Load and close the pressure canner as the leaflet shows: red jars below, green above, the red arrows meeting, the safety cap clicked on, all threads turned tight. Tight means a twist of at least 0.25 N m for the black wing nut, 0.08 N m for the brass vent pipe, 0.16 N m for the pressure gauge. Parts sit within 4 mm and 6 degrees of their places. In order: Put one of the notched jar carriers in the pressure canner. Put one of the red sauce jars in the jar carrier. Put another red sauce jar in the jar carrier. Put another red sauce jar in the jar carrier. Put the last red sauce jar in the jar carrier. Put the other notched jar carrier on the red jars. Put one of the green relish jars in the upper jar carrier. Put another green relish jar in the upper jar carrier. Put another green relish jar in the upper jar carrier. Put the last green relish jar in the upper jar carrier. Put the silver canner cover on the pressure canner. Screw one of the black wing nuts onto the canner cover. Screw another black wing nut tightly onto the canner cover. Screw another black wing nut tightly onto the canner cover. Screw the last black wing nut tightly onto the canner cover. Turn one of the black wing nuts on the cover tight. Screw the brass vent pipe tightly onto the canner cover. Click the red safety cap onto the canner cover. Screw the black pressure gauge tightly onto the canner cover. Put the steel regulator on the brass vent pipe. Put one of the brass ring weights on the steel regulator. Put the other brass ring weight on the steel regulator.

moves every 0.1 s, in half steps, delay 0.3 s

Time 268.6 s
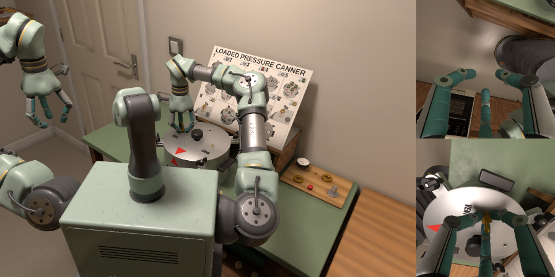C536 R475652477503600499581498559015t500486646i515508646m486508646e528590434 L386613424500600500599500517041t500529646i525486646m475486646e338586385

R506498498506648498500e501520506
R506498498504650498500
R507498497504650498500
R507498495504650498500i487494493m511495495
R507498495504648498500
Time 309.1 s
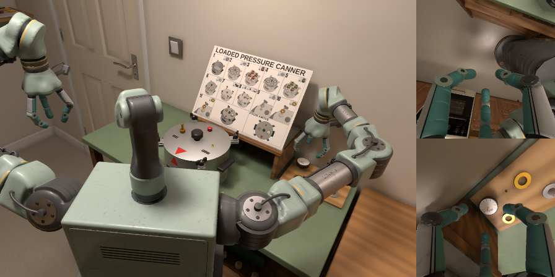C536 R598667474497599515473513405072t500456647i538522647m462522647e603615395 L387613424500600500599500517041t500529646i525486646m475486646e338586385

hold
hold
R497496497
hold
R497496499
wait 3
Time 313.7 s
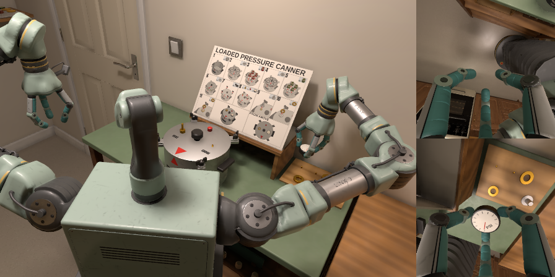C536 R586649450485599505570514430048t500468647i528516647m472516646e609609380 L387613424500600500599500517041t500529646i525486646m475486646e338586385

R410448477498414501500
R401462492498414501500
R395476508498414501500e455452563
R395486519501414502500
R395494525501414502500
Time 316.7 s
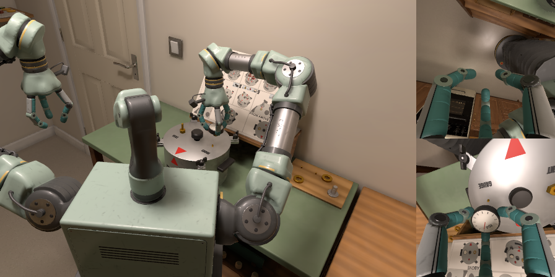C536 R506637459509599488484514598048t500468647i528516647m472516646e553574419 L386613424500600500599500517041t500529646i525486646m475486646e338586385

R496510491
R499510492
R499510492i483489493m515488493
R499510492
R497510493
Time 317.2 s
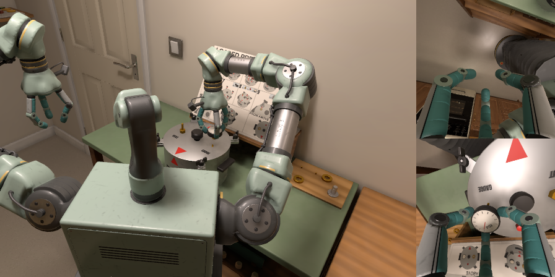C536 R505640458508599487483514598048t500468647i528516647m472516646e554575420 L386613424500600500599500517041t500529646i525486646m475486646e338586385

R497510493501500502500
R497510493
R499510492
R499512494
R502512495
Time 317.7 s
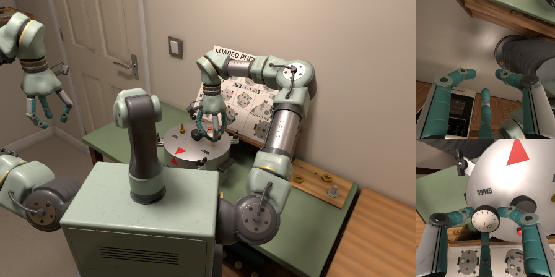C536 R504643457508599487483514598048t500468647i527516647m472515646e554576420 L386613424500600500599500517041t500529646i525486646m475486646e338586385

R503512497
R503512497
R501512497
R501510497
hold
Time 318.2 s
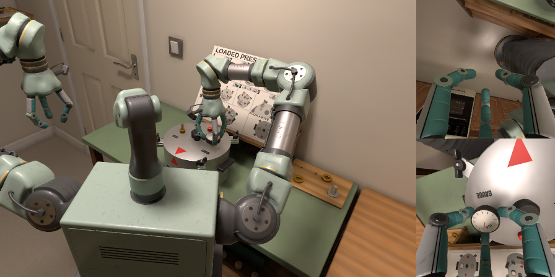C536 R503646456508599487483514598048t500468647i527516647m472515646e555578421 L386613424500600500599500517041t500529646i525486646m475486646e338586385

Ri485488493m516490493
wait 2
R503498497503500501500t500507498i492494497m508495497
R503498497505500502500t500499500i499500500m500500501
R502496495511500506500t500498500i501501500m499501500
R504494494515502509500t500497500i502501500m498501500
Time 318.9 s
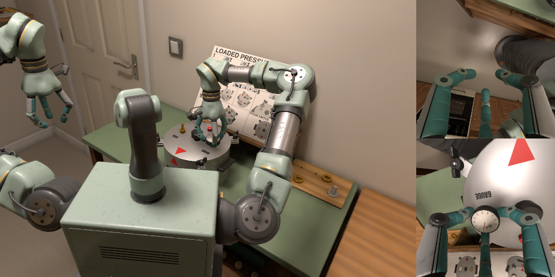C536 R503648456508599488483514598048t500468647i527516646m472515646e555579422 L386613424500600500599500517041t500529646i525486646m475486646e338586385

R507492495517502510500t500497500i503501500m497501500
R507492495515500511500t500496500i504502500m496502500
R505494496512500508500m498502500
R501496497
hold
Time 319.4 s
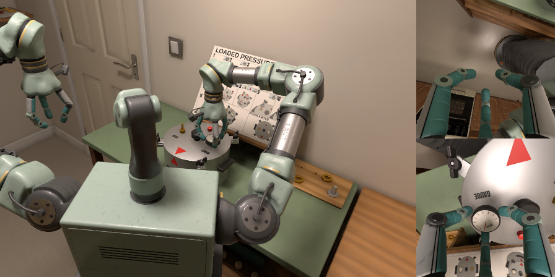C536 R504647456503600496484504599056t500464647i530518647m468517647e560579420 L386613424500600500599500517041t500529646i525486646m475486646e338586385

Ri501500500
hold
hold
hold
hold
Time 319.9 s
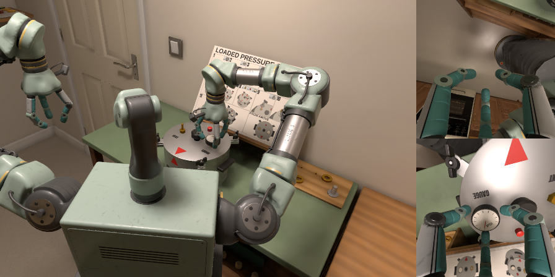C536 R504647456500600500483500599061t500461647i533519647m467519647e563580418 L386613424500600500599500517041t500529646i525486646m475486646e338586385

R505498496
hold
R505498496
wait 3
R504498498500506500500t500505500i495497500m504498500
R504498498500518500500
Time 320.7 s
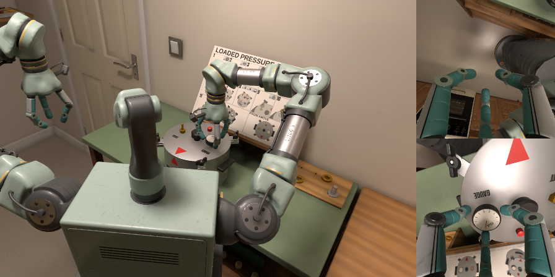C536 R504647456500600500483500599061t500461647i533519647m467519647e563580418 L386613424500600500599500517041t500529646i525486646m475486646e338586385

R502498499500558500500t500506500m504498500
R501498497500602500500t500505500i499500500m504498500
R501498497500634500500t500502499i496499499m503498499
R503498497500646500500t500506498i490495497m507496498
R504498498502650499500t500510497i485492495m511493496
R504498498502652499500t500511496i484492494m512493495e498498501
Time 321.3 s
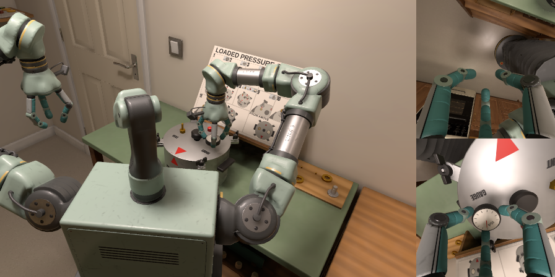C536 R504647456500600500511500599051t500467647i531517647m471517647e563580418 L386613424500600500599500517041t500529646i525486646m475486646e338586385

R502498499502652499500i485492495m511494496
R504498498503652501500
R504496498503652501500i486493495
R504496500503652501500m511495496
R504496500500652500500
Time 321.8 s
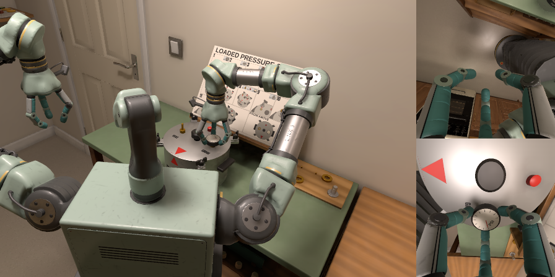C536 R504647456501600500593500537048t500467646i529516646m473515646e563580418 L386613424500600500599500517041t500529646i525486646m475486646e338586385

R504498500500652500500i487492496e494498501
R504498500500652500500
R506496498502652499500
R506496498502652499500i489491496m513496496
R506498498500652500500
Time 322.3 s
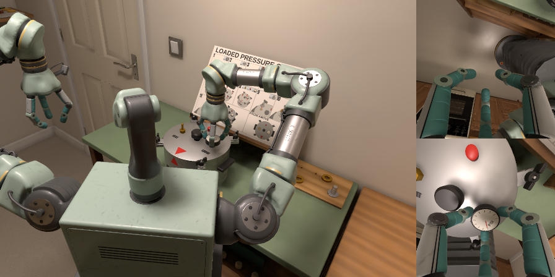C536 R504647456500600500575500434048t500467646i528516646m472514646e564580419 L386613424500600500599500517041t500529646i525486646m475486646e338586385

R506498498500652500500
R506498498500652500500
R506498498500652500500
R506498498500652500500i489490495
R505498496500652500500
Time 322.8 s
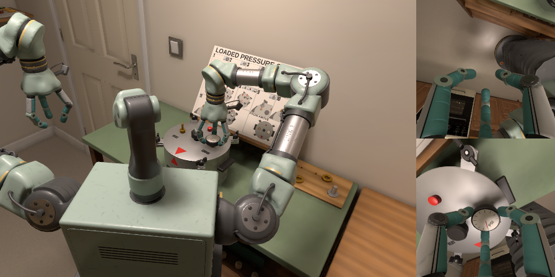C536 R504647456500600500474500403048t500468646i528516647m472515646e564580418 L386613424500600500599500517041t500529646i525486646m475486646e338586385

R505498496500652500500e494496502
R505496496500652500500
R504496494500644500500
R504498494500608500500
R502498495500568500500
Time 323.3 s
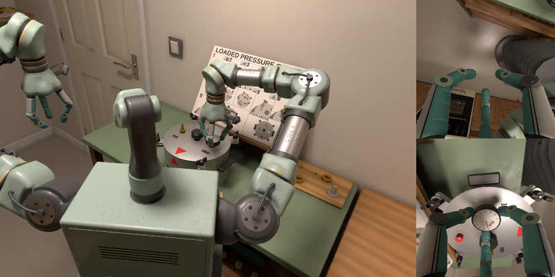C536 R504647456500600500402500480048t500468646i529516646m473516646e564581419 L386613424500600500599500517041t500529646i525486646m475486646e338586385

R502496495499536498500t500510497i487489495m511493496
R502496495499524498500
R502496495500520500500
R502498495500518500500
R502498495500518500500
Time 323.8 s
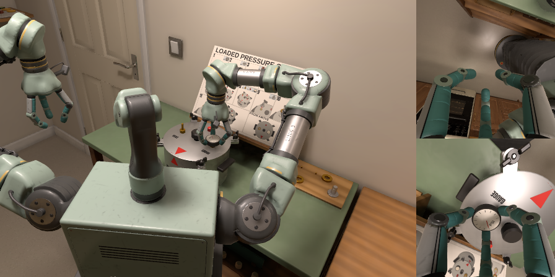C536 R504647456500600500413500550048t500468646i530516647m474516646e564580419 L386613424500600500599500517041t500529646i525486646m475486646e338586385

R502496495500518500500
R502496495500518500500
R502496495500518500500
R502498495500518500500
R502498495500520500500
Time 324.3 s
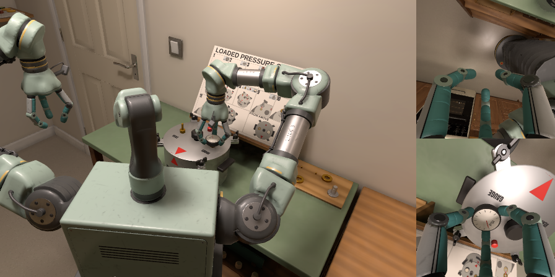C536 R504647456500600500421500562048t500468646i530516646m474516646e564580419 L386613424500600500599500517041t500529646i525486646m475486646e338586385

R502498495500520500500
R498498494499516498500m510493496e502538521
R498498494499514498500e512598545
R500498496500522500500e517650560
R503496497501536502500e506666560
